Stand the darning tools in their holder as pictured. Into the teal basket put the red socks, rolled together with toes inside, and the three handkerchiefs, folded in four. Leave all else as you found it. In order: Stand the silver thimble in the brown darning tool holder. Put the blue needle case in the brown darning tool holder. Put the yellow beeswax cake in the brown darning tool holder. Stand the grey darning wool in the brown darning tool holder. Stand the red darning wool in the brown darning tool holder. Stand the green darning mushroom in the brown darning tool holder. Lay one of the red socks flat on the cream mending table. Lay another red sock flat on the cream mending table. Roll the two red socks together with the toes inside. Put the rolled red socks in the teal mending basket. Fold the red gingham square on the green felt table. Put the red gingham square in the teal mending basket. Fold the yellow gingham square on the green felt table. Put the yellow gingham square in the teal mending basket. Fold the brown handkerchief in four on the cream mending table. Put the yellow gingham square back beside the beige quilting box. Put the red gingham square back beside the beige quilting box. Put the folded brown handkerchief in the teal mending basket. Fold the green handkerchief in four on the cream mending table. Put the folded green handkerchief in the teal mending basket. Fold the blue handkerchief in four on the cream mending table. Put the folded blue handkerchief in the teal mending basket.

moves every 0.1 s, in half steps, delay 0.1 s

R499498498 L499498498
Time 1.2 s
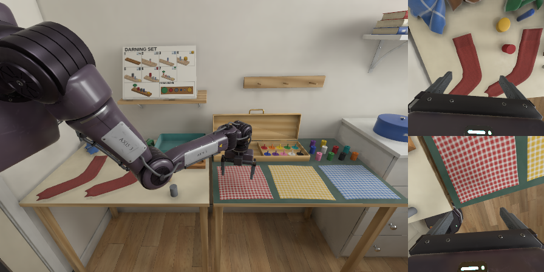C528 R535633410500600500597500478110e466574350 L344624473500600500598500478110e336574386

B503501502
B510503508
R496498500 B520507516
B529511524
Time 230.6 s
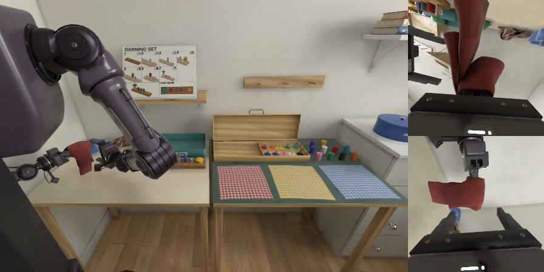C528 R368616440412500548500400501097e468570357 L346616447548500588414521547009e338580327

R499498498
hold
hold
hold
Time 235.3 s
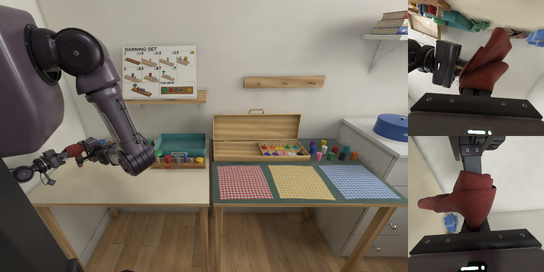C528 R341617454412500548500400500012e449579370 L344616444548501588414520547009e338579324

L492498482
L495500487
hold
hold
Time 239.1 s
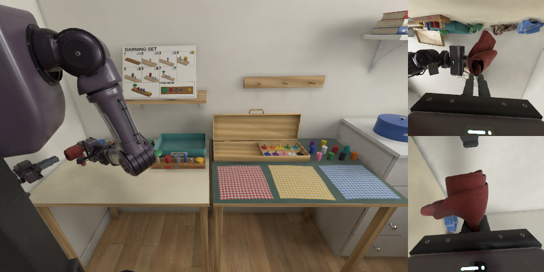C528 R341617454412501548500400500012e448579371 L335616423548500588412500548009e334576309

L534498506
L528498504
L515498503
hold
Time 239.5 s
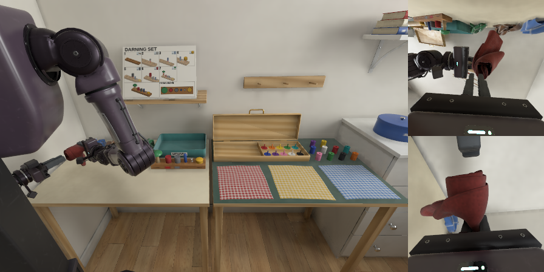C528 R341617454412500548500400500012e449579370 L341616425548500588412500548009e338576309

hold
hold
hold
hold
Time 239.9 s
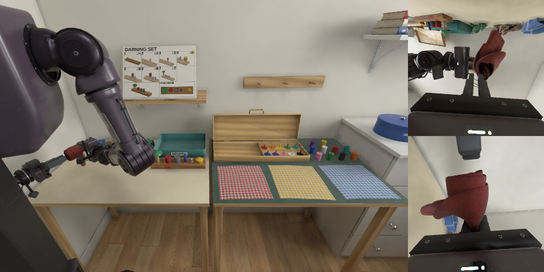C528 R341617454412501548500400500012e449579370 L342616425548500588412500548009e338576310

hold
hold
hold
hold
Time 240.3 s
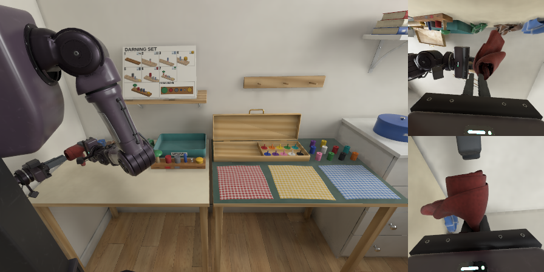C528 R341617454412500548500400500012e449579370 L342616425548500588412500548009e338576310

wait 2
B501499499
B508496495
B520491488
B532485480
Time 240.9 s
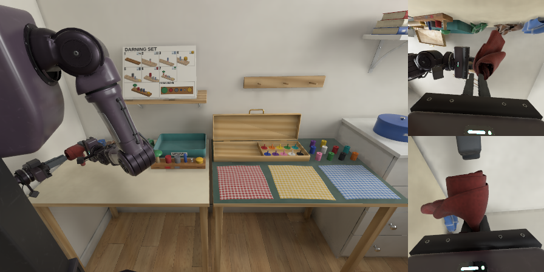C528 R342616454413500549500400500012e449579371 L343616426549500587413500549009e338576311

B541480475
B545478472
B544479473
B538482476
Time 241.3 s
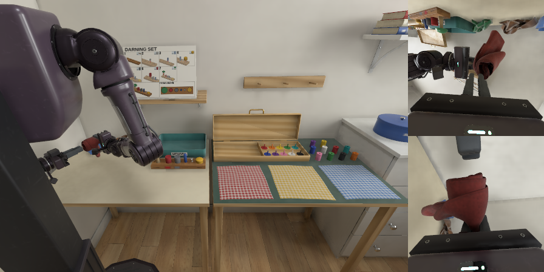C528 R353617476416501555500400500012e454579385 L352616448555500584416500555009e339576333

B527487483
B515493490
hold
hold
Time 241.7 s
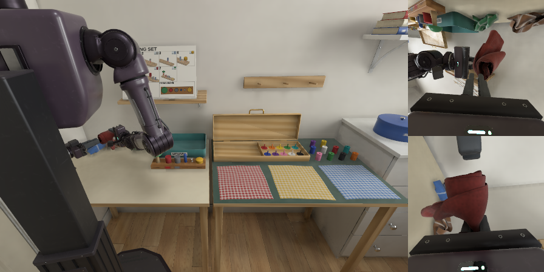C528 R363617492419501559500400501012e459579394 L360616464560500580420500560009e341575348

hold
hold
hold
hold
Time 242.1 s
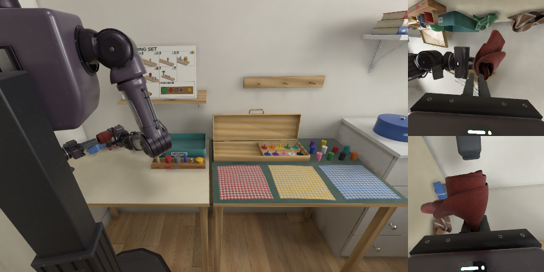C528 R362617490419500559500400500012e458579394 L359616462559500580420500559009e341576349

hold
hold
hold
hold
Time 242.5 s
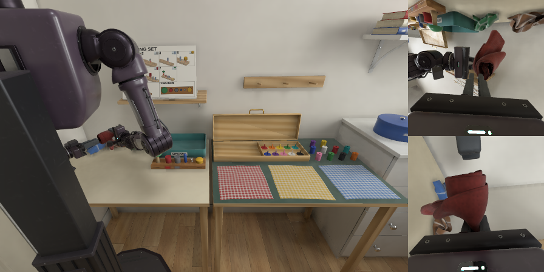C528 R363617492419500559500400500012e458579395 L360616463560500580420500559009e341576349

hold
hold
hold
hold
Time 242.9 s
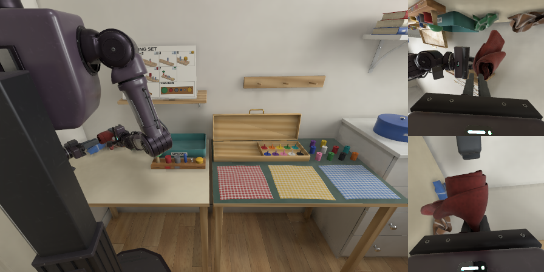C528 R363617491419501559500400500012e458579395 L360616463559500580420500559009e341576349

R506498499489502504500
R513498499476506510500
R515496498472508512500
R515498498472508512500
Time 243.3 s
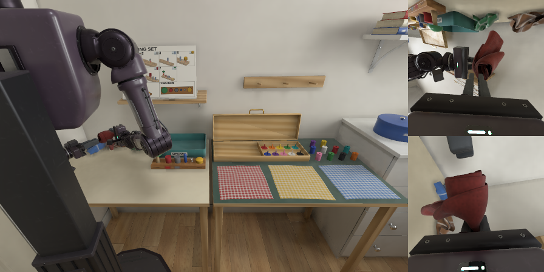C528 R364617492421503561503400509012e458579393 L360616463559500580420500559009e341576349

R517498501470508513500
R519498500470508513500
R519498500472510512500
R521498499470510513500
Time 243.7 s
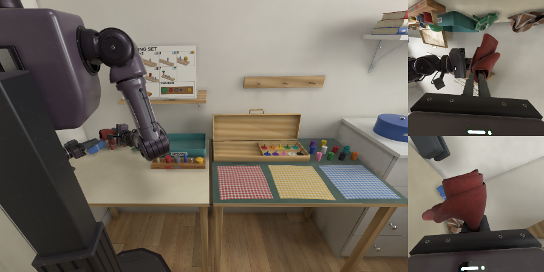C528 R368617492424510564513406530011e458579388 L360616463559500580420500559009e341576349

R522498501470510513500
R522498501473512514500
R523496500473512514500
R523498500473512514500
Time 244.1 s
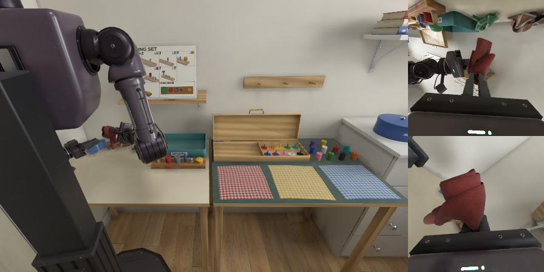C528 R372616493428517567526416548011e456579383 L360616463559500580420500559009e341576349

R524496502474514515500
R526498501474514515500
R527498503474514515500
R527498503474514515500
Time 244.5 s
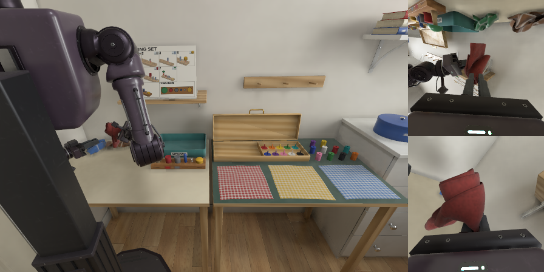C528 R378616493433523570539431560011e455578378 L360616463559500580420500559009e341576349

R527498503475516517500e480498482
R527498503475516517500
R529498502475516517500
R531498505475518517500
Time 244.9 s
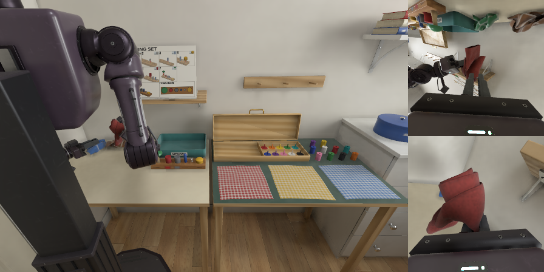C528 R384616494438529573554449567011e451577374 L360616463559500580420500559009e341576349

R530500503475518517500
R528500504478518518500
R529500506478518518500
R531500505478520518500
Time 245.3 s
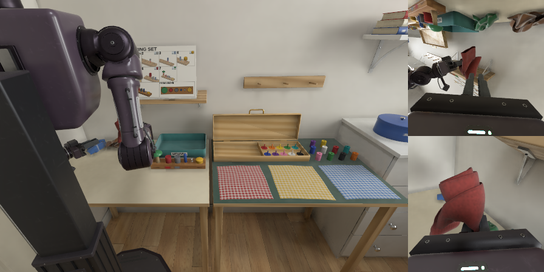C528 R390616495443535575569469566010e448577371 L360616463559500580420500559009e341576349

R531500505478520518500
R531502505478520518500
R532502507479520519500
R530502508479522519500
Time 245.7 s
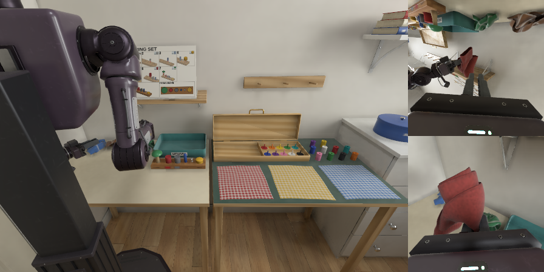C528 R397617497450540576581490558010e445576370 L360616463559500580420500559009e341576349

R529502506481522518500
R530502508481522518500
R530504508482522520500
R530504508482524520500
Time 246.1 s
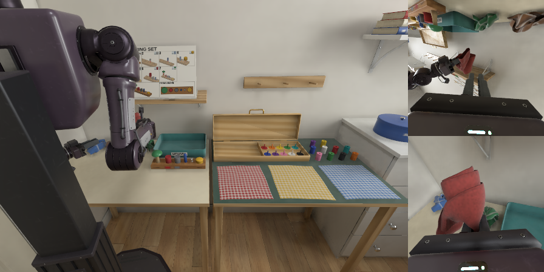C528 R404617499456545578589511544010e440576369 L360616463559500580420500559009e341576349

R530504508482524520500
R528504509483524519495e488502507
R528506509483524519500e500502507
R528506509483524519500e496502509
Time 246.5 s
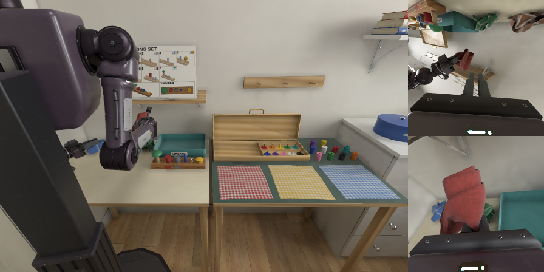C528 R410619501463550578592529525010e437576370 L360616463559500580420500559009e341576349

R528506509484526521500e484502509
R527506510484526521500e492504510
R527508510486526520500e502504511
R525508511486526520500e497504511
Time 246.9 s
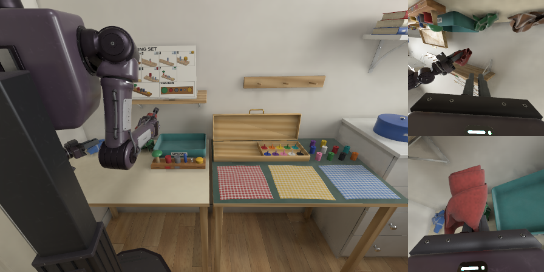C528 R415620503469554578590544506009e435577372 L360616463559500580420500559009e341576349

R524508509486528520500e497504511
R524508509486528520500e502504511
R524508509487528522500e492502514
R522508510489528520500e495504515
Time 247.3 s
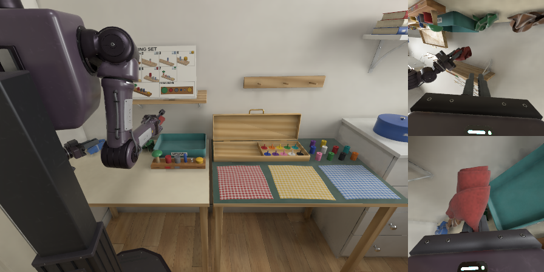C528 R421623506477559578580557480009e435578374 L360616463559500580420500559009e341576349

R519508509489528520500e503504512
R521508508489528520500e496504514
R521506508489528520500e499504514
R518508508491530519500e499504514
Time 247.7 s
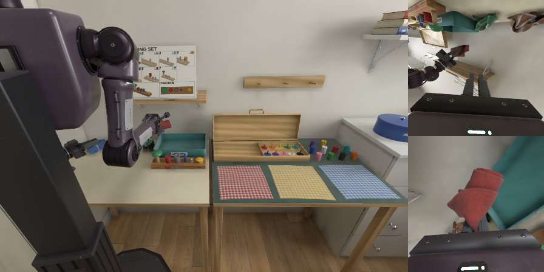C528 R426625509484562577563566460009e435578377 L360616463559500580420500559009e341576349

R517508509492530521500e495502515
R517508509492530521500e500504516
R516508507491530519500e495502515
R516508507493530520500e495502515
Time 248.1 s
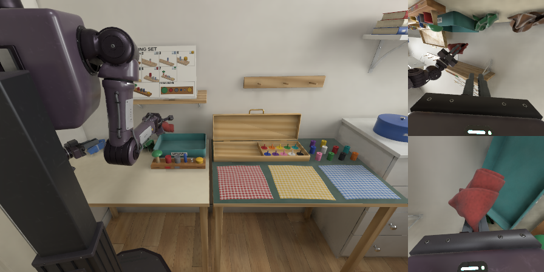C528 R430627511491566575541571443008e434579380 L360616463559500580420500559009e341576349

R513506506493530520500e499502514
R512506505493530520500e493502516
R512506505493532520500e497504515
R511510507495530519500e500504519
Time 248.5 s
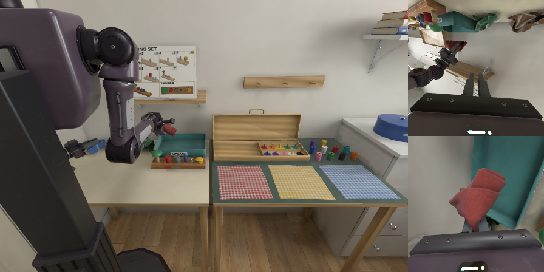C528 R433629513497569572515572432008e433580383 L360616463559500580420500559009e341576349

R508534521497518511500
R503552533
R503538524
hold
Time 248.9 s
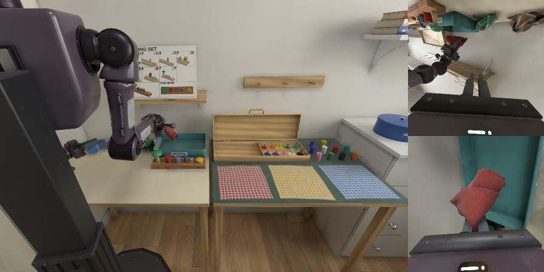C528 R434636518501571571499571429008e433581390 L360616463559500580420500559009e341576349

R501498497
hold
hold
hold
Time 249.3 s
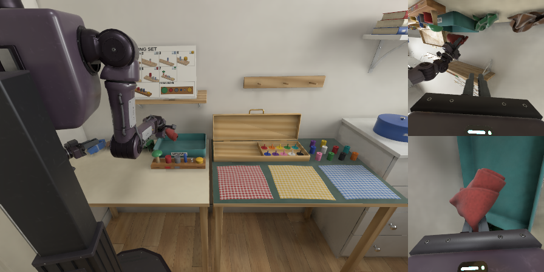C528 R435637519501571571499571429008e433581391 L360616463559500580420500559009e341576349

hold
hold
hold
R500524512494502501500
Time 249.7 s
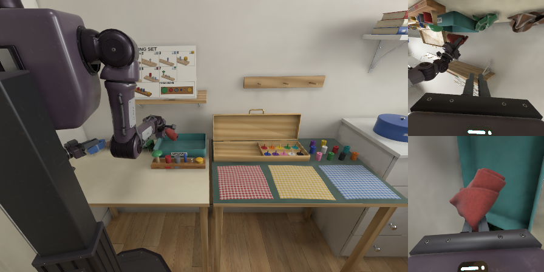C528 R435638519501571571499571429008e433581391 L360616463559500580420500559009e341576349

R501550525489502502500
R500558532488500500500
R501556530490500499500
R502548522
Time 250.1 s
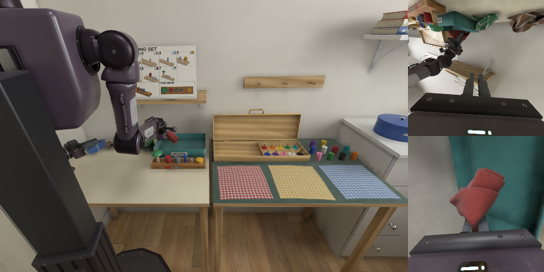C528 R434646524501575566499566425008e433581400 L360616463559500580420500559009e341576349

R500538516
R500530512503500501500
R500524512507500500500
hold
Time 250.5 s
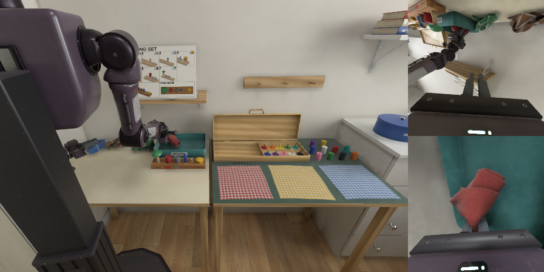C528 R435656529501576565499565424008e434580409 L360616463559500580420500559009e341576349

R500502500
hold
R501498497
hold
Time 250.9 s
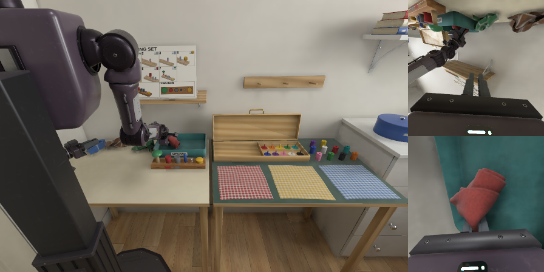C528 R435658529501574567499567426008e434580410 L360616463559500580420500559009e341576349

hold
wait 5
R500506507503500501500
R499512514
R502512515504500500500
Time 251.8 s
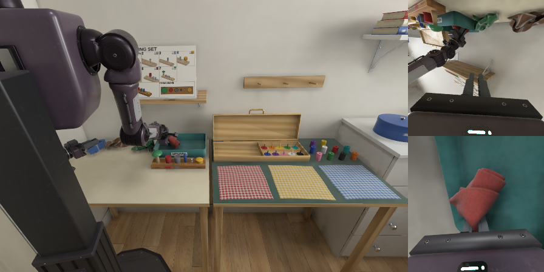C528 R435658530501574567499568426008e434580411 L360616463559500580420500559009e341576349

R501508513504500500514
R500504507503500501510
R499496505503500501522
R499492503
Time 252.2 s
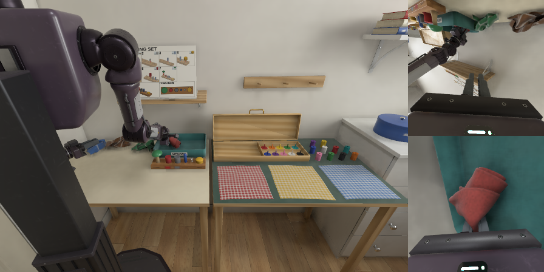C528 R435661534501572569499569428008e435579415 L360616463559500580420500559009e341576349

R500490504500500500524
R501488506
R501488506500500500531
R499486505
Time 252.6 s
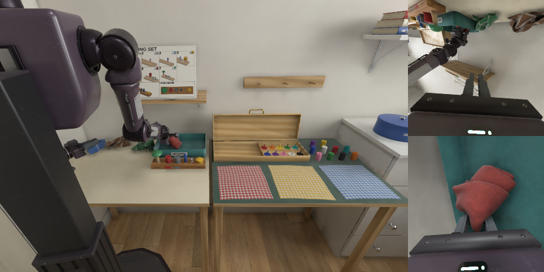C528 R435659535501572570499570428038e434579416 L360616463559500580420500559009e341576349

R499486503500500500506
R500488500
R500492496
hold
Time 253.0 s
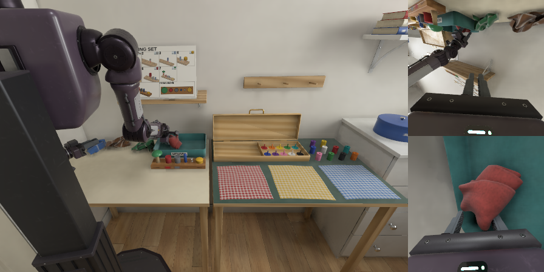C528 R435657536501572569499569428058e434579416 L360616463559500580420500559009e341576349

hold
hold
hold
hold
R498496492
